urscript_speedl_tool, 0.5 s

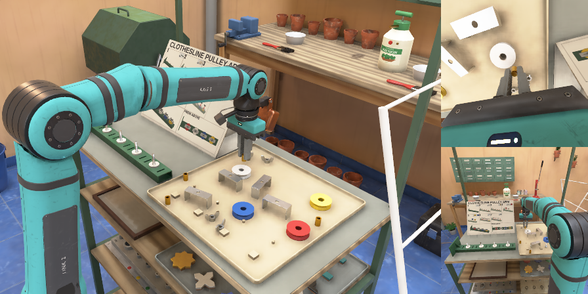R 81 613 1043, 0 100 0, -66 0 75, 13. Camera 667, 1 49 87, 100 -2 0

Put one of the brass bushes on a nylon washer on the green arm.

speedl(in_tool([0.198, 0.117, -0.057, 0.00, 0.00, 0.00]), a=5)
rq_move(255)
